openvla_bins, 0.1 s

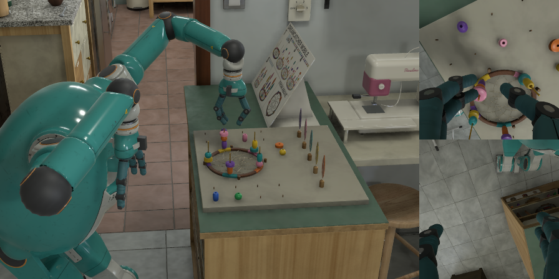R -188 108 1440, 1 88 47, 17 -46 87, 126, tips 0 -75 146, 12 74 147, -12 74 147. L 73 -64 1976, 1 89 46, 94 16 -32, 31, tips 0 24 146, 12 -25 147, -12 -23 146. Base. Camera 1826, -1 -88 -47

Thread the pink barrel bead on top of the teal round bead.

128 128 128 128 128 128 255 128 128 128 128 128 128 128 128 128 138 132 141 128 128 128 69 128 128 128 128 128 128 128 128 128 128 128 128
